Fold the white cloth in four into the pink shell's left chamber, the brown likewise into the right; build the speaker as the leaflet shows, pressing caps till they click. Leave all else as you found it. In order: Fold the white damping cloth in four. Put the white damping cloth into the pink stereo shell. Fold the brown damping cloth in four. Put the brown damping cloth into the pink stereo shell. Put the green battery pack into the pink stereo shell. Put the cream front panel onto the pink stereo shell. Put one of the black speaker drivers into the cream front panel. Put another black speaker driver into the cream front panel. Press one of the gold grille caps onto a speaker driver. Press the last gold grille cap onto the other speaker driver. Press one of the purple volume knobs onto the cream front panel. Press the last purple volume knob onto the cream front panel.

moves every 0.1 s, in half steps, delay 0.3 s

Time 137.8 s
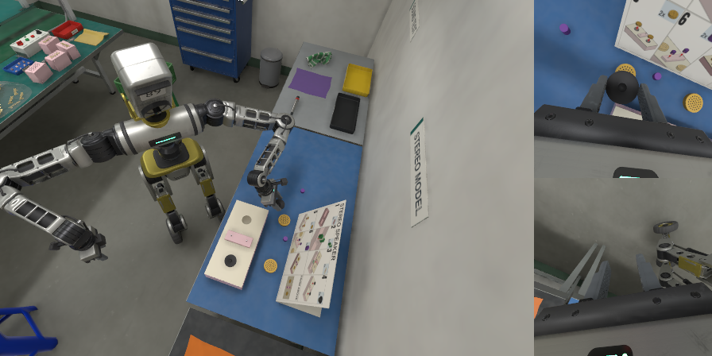C557 R364747315500600500453500588040e300685349 L533752377552585494489500401049e531697447

L416510469500530500500
L414510468500530500500e489516447
L414512469500530500500e489512447
L420516472500528500500
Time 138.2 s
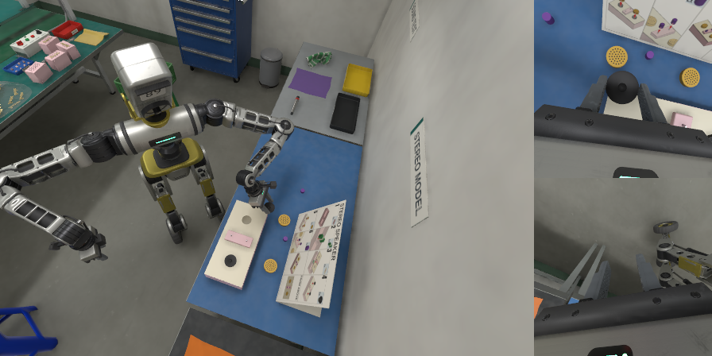C557 R364747315500600500453500588040e300685349 L519753372551585485472500404049e530700441

L444530480500520500500
L471540489500512500500
L490528497
hold
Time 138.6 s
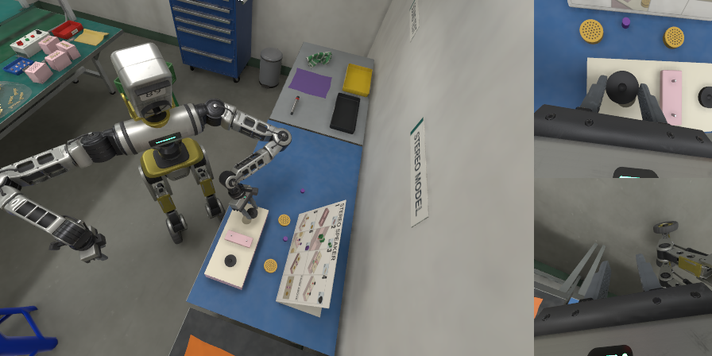C557 R364747315500600500453500588040e300685349 L501756365547585474451500413049e528704429

L500500500
hold
hold
hold
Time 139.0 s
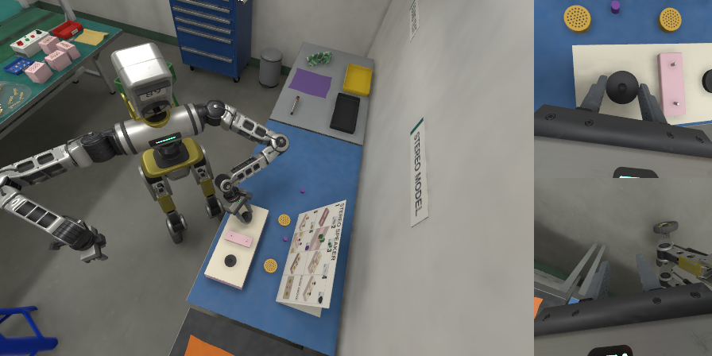C557 R364747315500600500453500588040e300685349 L497762364545585472447500415049e526707427

hold
L501500497
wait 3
L500512500
L500524500
L501528502
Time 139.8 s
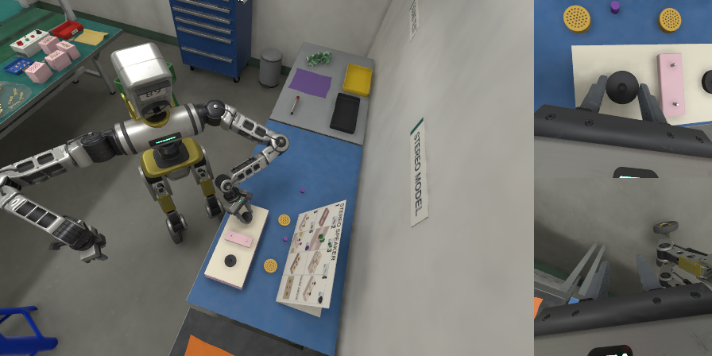C557 R364747315500600500453500588040e300685349 L497762364545585472447500415049e526707427

L500524500
L498522501
L500520500
hold
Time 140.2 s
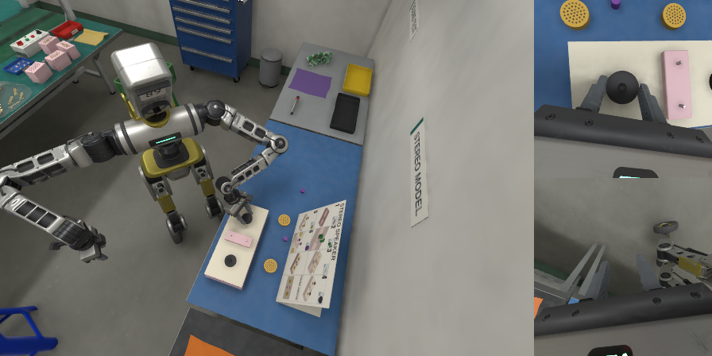C557 R364747315500600500453500588040e300685349 L497766364545585472447500415049e525709427

hold
L500502500500500500517
L500500500
L500498500
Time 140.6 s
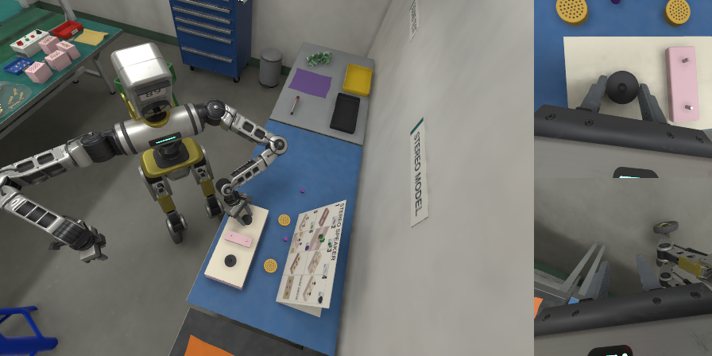C557 R364747315500600500453500588040e300685349 L497769364545585472447500415049e525711427

hold
hold
hold
hold
